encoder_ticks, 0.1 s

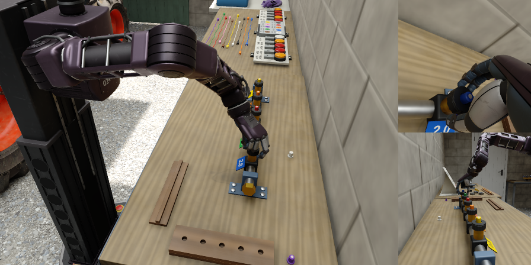R joints 107 10 -132 95 69 -68 124, 549 -46 948, -1 -1 -100, 85 -53 0, 38, tips 12 14 105, 20 65 105, 5 65 105, -8 34 53, -18 33 47. Torso joints 701. Base. Camera 532 -716 1495, -16 78 -60, 98 21 0
3262,2164,548,3125,2829,1276,3464,38,12,14,105,20,65,105,5,65,105,-8,34,53,-18,33,47,701,0,0,2048

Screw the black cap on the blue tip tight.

3230,2297,606,3203,2662,1408,3200,38,12,14,105,20,65,105,5,65,105,-8,34,54,-18,33,48,702,0,0,2048
